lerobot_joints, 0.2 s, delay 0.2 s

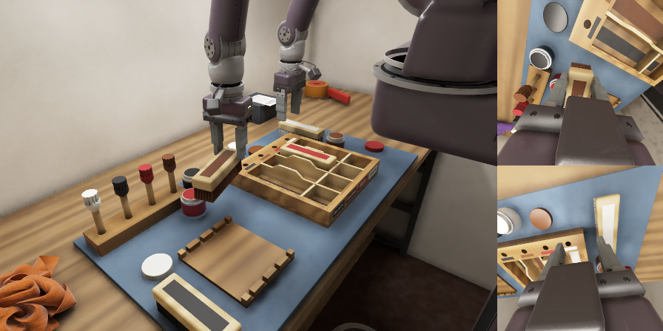R joints 1 54 25 77 1 24 -2, 496 -199 922, 0 1 -100, 0 -100 -1, 62. L joints -11 46 27 90 -2 17 -60, 444 113 941, 0 1 -100, -96 -29 0, 45. Torso joints 869. Base. Camera -7 579 1276, 56 -66 -50, -77 -64 -2
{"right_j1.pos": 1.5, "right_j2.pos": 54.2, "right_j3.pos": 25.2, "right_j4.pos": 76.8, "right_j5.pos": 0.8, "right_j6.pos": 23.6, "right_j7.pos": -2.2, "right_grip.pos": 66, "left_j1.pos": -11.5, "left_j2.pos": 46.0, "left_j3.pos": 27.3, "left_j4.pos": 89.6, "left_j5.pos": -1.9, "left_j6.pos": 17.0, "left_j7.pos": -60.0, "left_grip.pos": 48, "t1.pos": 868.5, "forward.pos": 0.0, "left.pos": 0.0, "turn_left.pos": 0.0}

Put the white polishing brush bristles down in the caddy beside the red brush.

{"right_j1.pos": 8.6, "right_j2.pos": 65.6, "right_j3.pos": 18.4, "right_j4.pos": 62.9, "right_j5.pos": 0.0, "right_j6.pos": 32.6, "right_j7.pos": -8.6, "right_grip.pos": 66, "left_j1.pos": -25.0, "left_j2.pos": 47.6, "left_j3.pos": 25.9, "left_j4.pos": 86.7, "left_j5.pos": 0.6, "left_j6.pos": 19.7, "left_j7.pos": -32.2, "left_grip.pos": 38, "t1.pos": 868.6, "forward.pos": -0.1, "left.pos": 0.1, "turn_left.pos": 0.0}
